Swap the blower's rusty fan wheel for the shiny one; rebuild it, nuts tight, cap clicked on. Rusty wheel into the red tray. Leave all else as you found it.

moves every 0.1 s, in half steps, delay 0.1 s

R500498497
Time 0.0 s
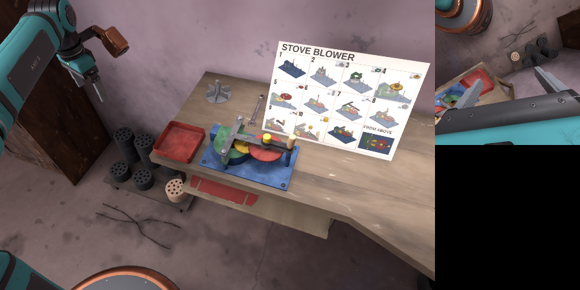C551 R396638420500600500422500563110

E508490
E526465
E548433
E564410
E566408
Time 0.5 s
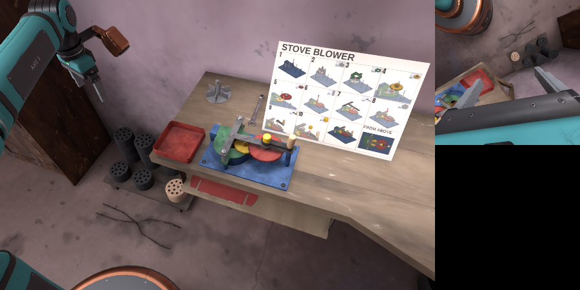C551 R396638420500600500422500563110

E551429
hold
hold
hold
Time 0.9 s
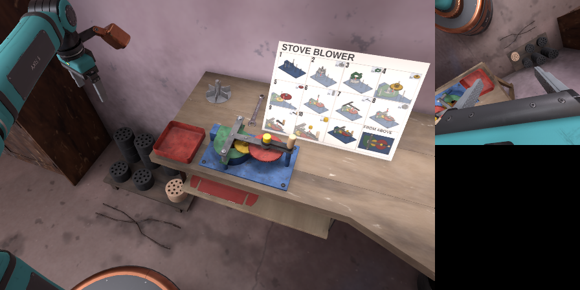C551 R396638420500600500422500563110

hold
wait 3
E505509
E516533
E533566
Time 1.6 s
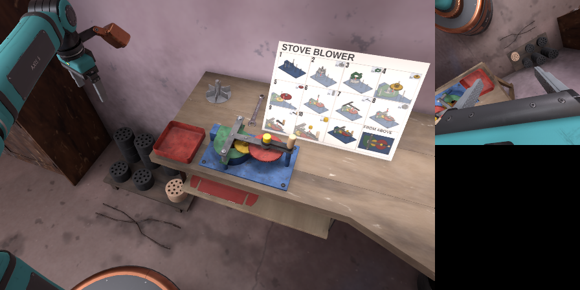C551 R396638420500600500422500563110

E550601
E563626
E570639
E568635
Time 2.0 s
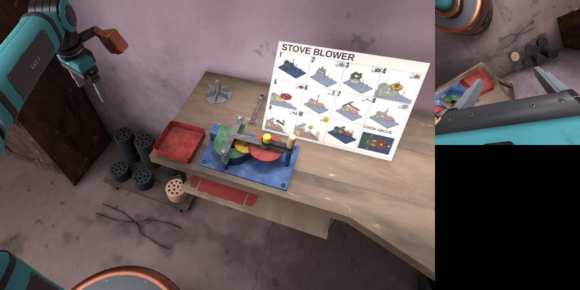C551 R396638420500600500422500563110

E558616
E542584
hold
hold
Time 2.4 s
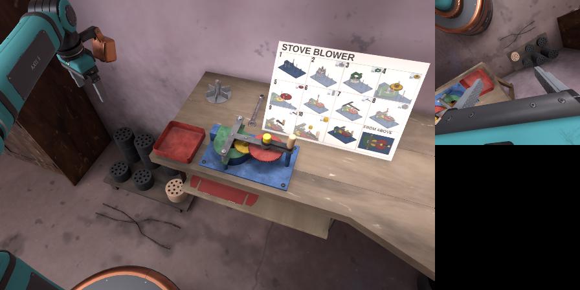C551 R396638420500600500422500563110

hold
hold
hold
hold
hold
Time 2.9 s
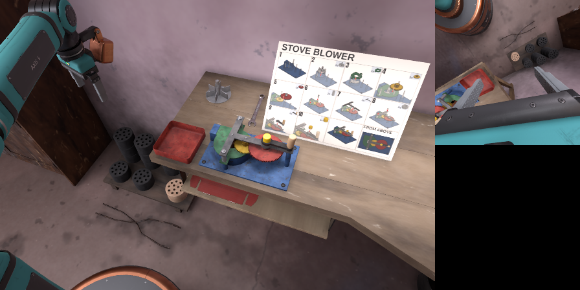C551 R396638420500600500422500563110

R528494490500494500500
R557494485500486500500
R594494476500478500500
R618498470500472500460
R633502466500468500460
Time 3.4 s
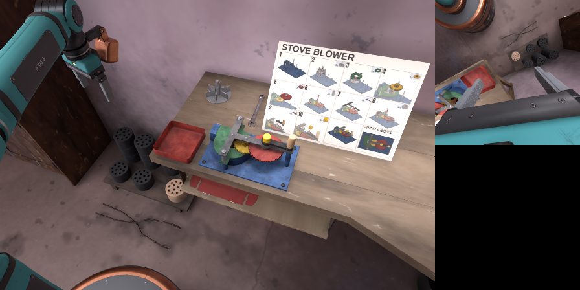C551 R405638419500600500418500557110

R640504465502466499460
R643506465502466499462
R645506465502466499500
R644508463499466498500
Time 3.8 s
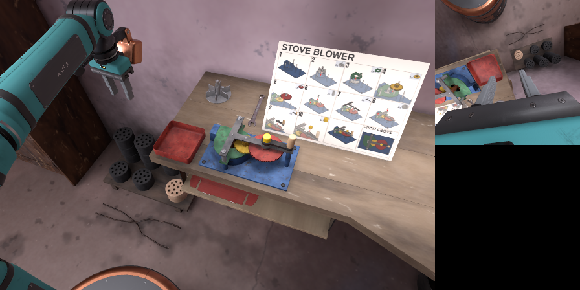C551 R426639414499600500409499542040

R644510464499466498500
R642510463499466498500
R644510463499466498500
R644512464499466498500
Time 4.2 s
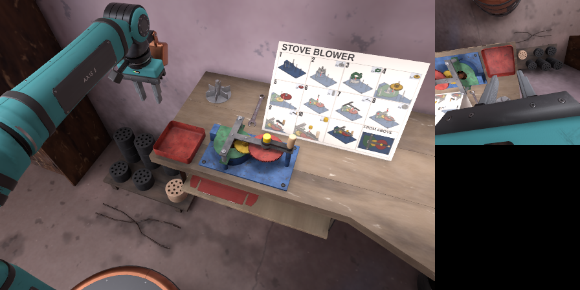C551 R448641409499600500403499525040

R644512465500466498500
R644514465500466498500
R644514464500466498500
R643514465500466498500
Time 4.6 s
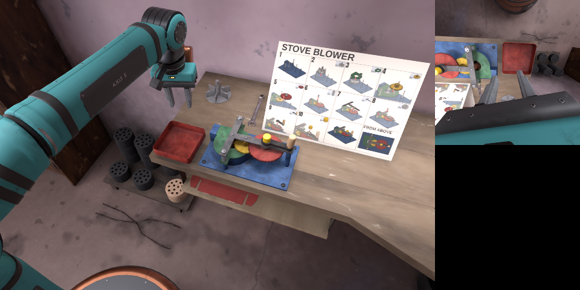C551 R470643404499600500400499507040

R643514465500466498500
R642518466500466500500
R642518466500466500500
R642520466500466498500
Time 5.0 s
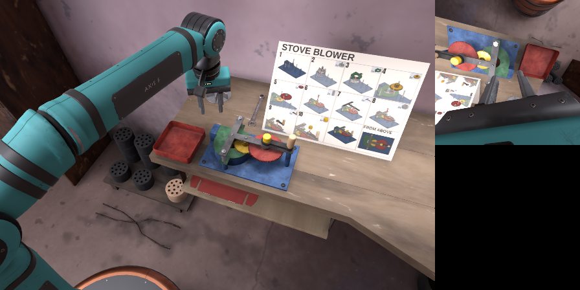C551 R491645399499600500401499489040

R642522467500466498500
R636526466500466498500
R628528468500468498500
R604530475501474498500
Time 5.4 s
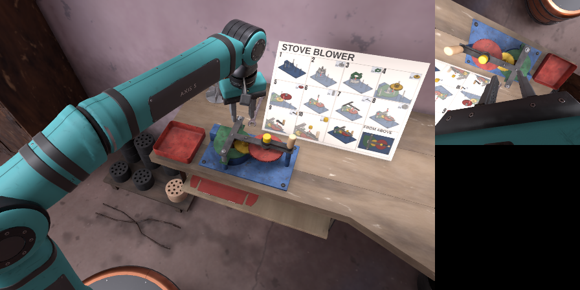C551 R513649394499600500404499471040

R576528480499482497500
R545522489
hold
R508504497500498500500
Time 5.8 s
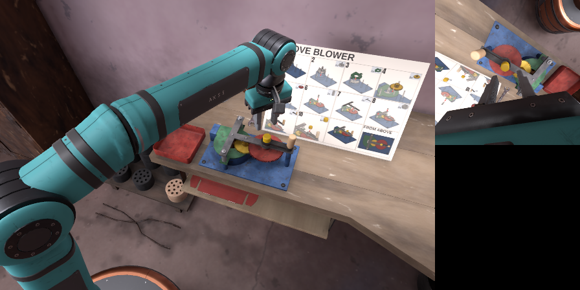C551 R525654391500600500407500462040

hold
hold
hold
hold
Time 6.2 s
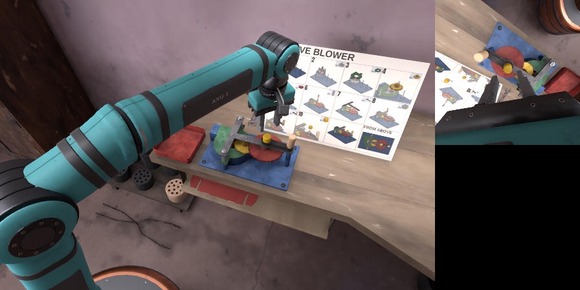C551 R526654391500600500408500462040

hold
R496496500
hold
hold
R496496498
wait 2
R498520499
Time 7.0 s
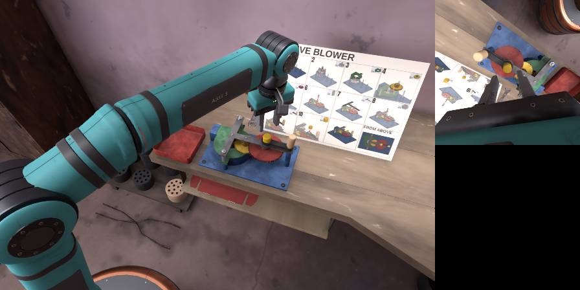C551 R525654391500600500408500462040

R497544501
R497566501
R497570501
R498560499
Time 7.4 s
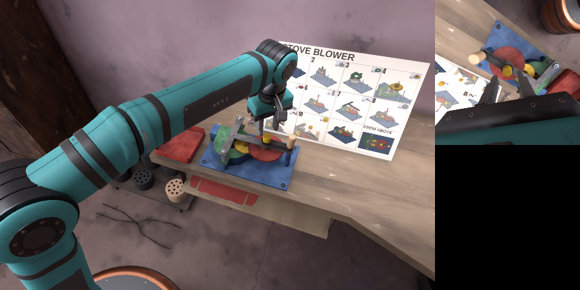C551 R525660391500600500408500462040

R498544499
R498526499
R498512499
hold
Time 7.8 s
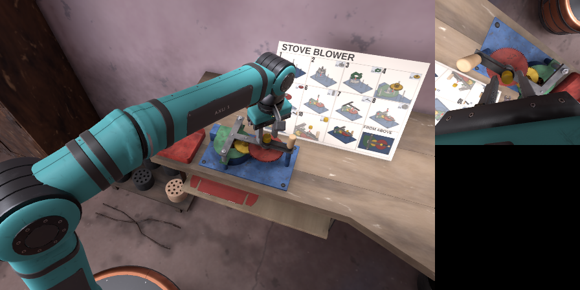C551 R525668391500600500408500462040

R498500499501500498474
hold
hold
R496498498500500500500
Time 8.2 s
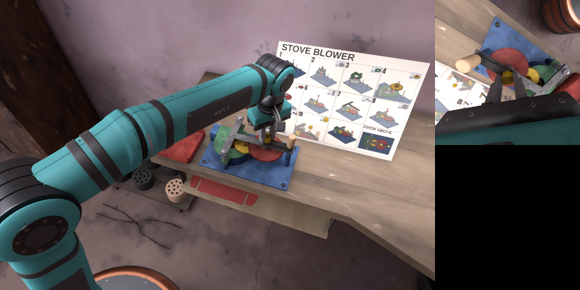C551 R525668391500600500408500462023

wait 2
R496490498
R496482498
R496470498
R499462493500496500500
R502462468500474500500
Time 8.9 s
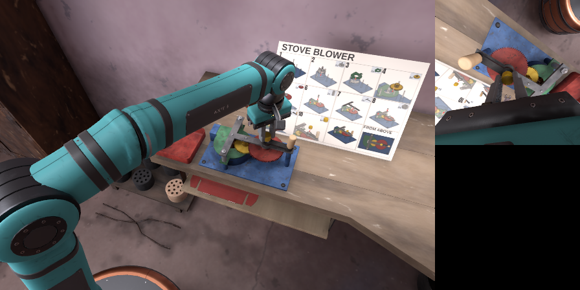C551 R525665391500600500408500461023

R509466437500446500500
R524480408500414500500
R541494392500390500500
R561518396500378500500
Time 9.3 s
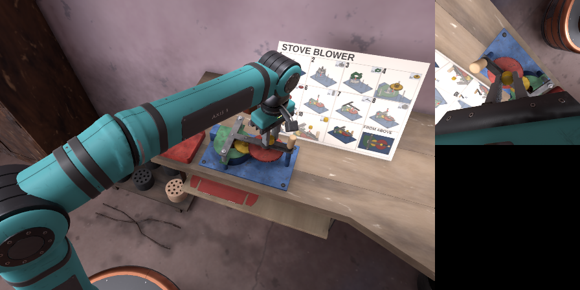C551 R528662380500600501428501431023

R577540405499374499500
R587566425499382498500
R590588443497394499500
R581608464497416499500
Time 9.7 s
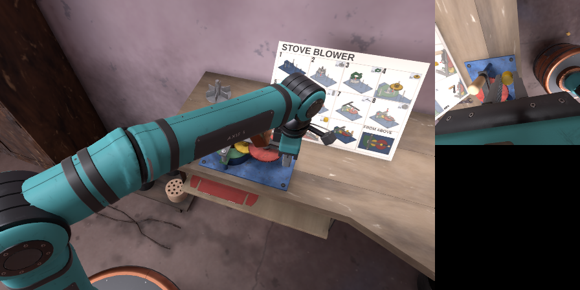C551 R540670367500600501483501401023

R565620477498436498500
R543616488500460498500
R524600493500476498500
R510576497
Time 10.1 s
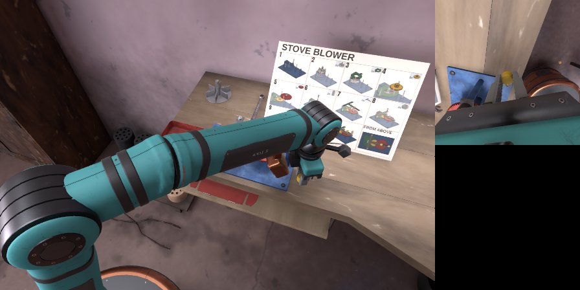C551 R549688365500600500511500401023

R502554498
R498532500
hold
hold
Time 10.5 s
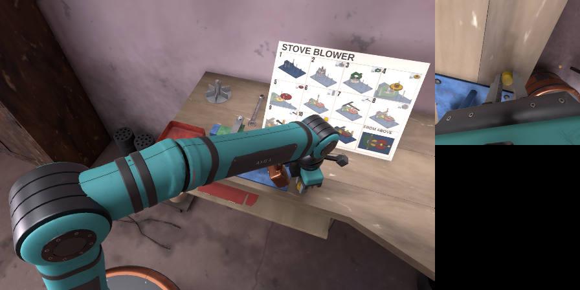C551 R550695364500600500513500401023

hold
R498498500500500500517
hold
hold
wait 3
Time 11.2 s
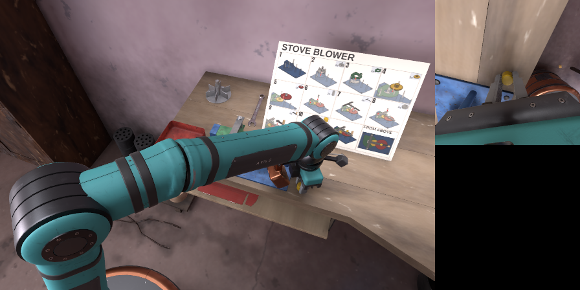C551 R550695364500600500513500401040

R498494500
R498468500
R496436499
R488400502500504500500
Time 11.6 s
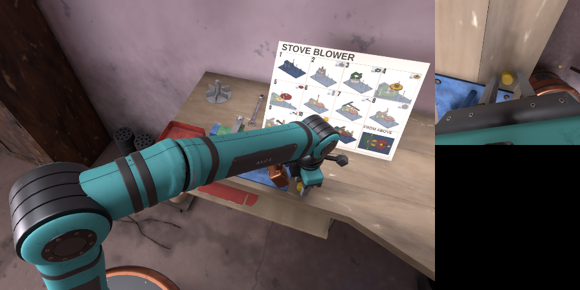C551 R550692364500600500513500401040

R473376504500510500494
R456366510500516500500
R442364517500524500500
R431370531500532500500
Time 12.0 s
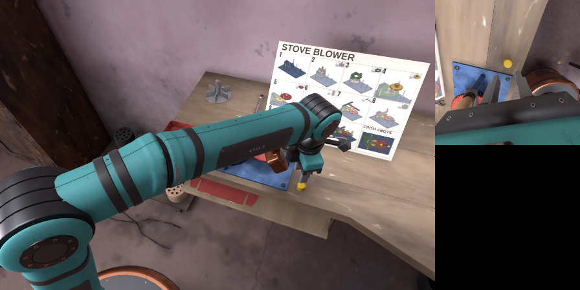C551 R545673366500600500506500400034

R425378547500540500500
R430398570500548500500
R439428590500554500500
R459482600500552502500
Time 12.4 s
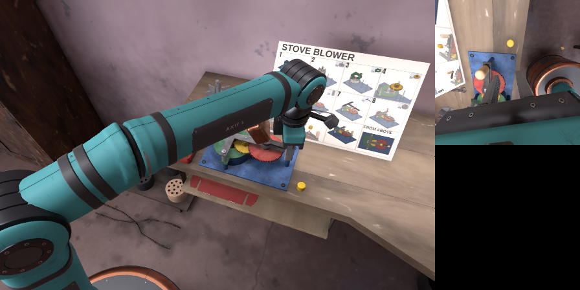C551 R534656375500600500483500401034

R478534597500544502500
R491572572500532502500
R495584545
R497574520502510499500
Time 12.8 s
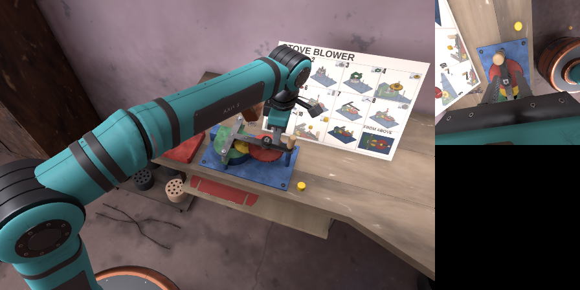C551 R532664387500600499464499407034

R497554508
R497532503
R498516501502500499466
hold
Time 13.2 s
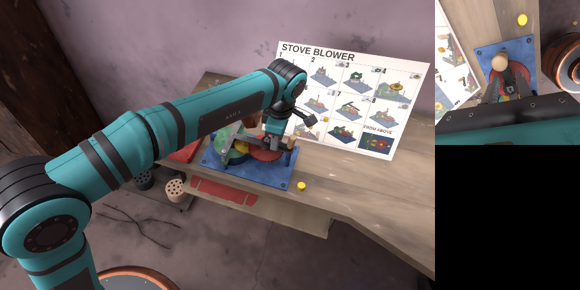C551 R532671389500600500462500408027

hold
hold
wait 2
R499488498
R499478498
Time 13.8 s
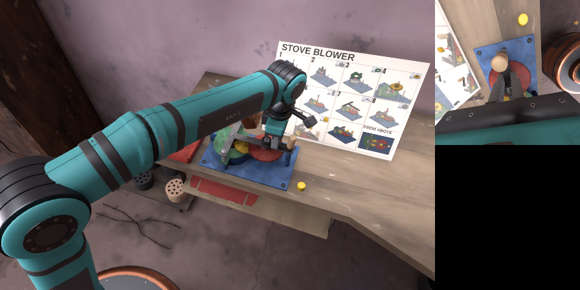C551 R532671388500600501462500407015

R499460498
R504450498
R530456494499506498500
R562474488497514499500
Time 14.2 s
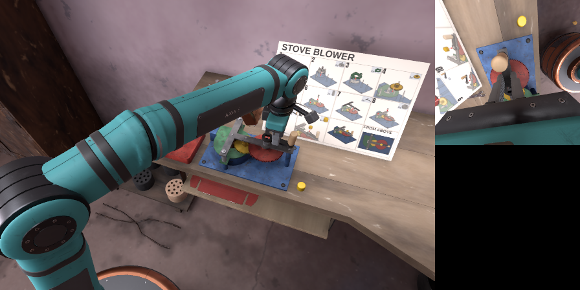C551 R533665388500600501462501408015

R597496479497524497500
R624516474497530497500
R637528471497532495500
R644538469497532495500
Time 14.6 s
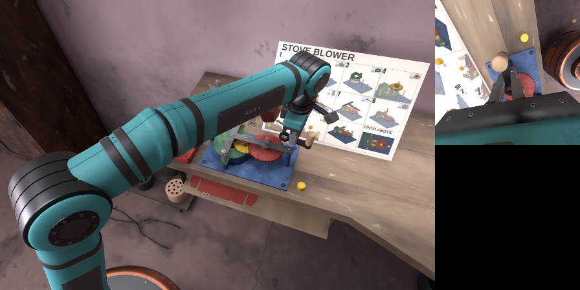C551 R549666385501600499449500414015

R644544469497532495500
R643548470497534495500
R640554470498534494500
R636558470498532494500
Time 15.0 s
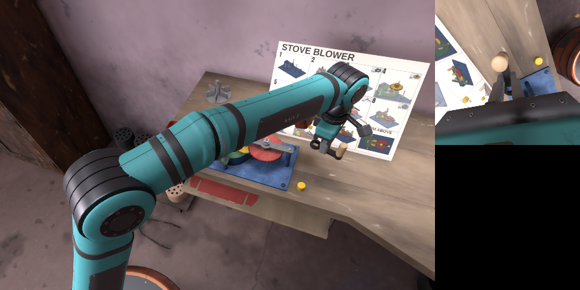C551 R572674381502600497435499424015

R633566471498530494500
R625574473496528496500
R603580479496524496500
R577580484497518497500
